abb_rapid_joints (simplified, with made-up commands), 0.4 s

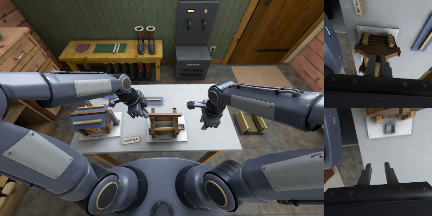R joints -25 3 -15 129 -23 54 -63, 303 -201 156, 0 0 -100, 100 -2 0, 30. L joints -23 16 -5 119 1 44 107, 358 67 164, 0 -34 -94, 100 0 1, 11. Torso joints 425. Base. Camera 42 -2 693, 55 -1 -83, -2 -100 0
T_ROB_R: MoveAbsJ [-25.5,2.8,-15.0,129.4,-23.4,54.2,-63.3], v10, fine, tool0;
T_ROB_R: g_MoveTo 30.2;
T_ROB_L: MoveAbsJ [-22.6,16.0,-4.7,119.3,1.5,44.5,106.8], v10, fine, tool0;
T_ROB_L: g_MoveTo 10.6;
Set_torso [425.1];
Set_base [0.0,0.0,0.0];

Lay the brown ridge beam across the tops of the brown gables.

T_ROB_L: MoveAbsJ [-22.2,17.2,-4.9,120.9,1.6,41.2,106.3], v40, fine, tool0;
T_ROB_L: g_MoveTo 0.2;
Set_base [-0.1,-0.3,0.0];
